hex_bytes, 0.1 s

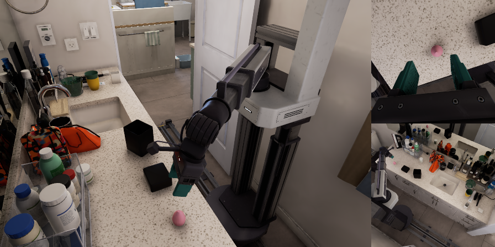R -20 512 463, -33 94 -8, -22 1 98, 58. Base. Camera 698, 0 56 83, 100 0 0

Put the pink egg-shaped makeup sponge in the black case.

7D3800876800800800620800800800
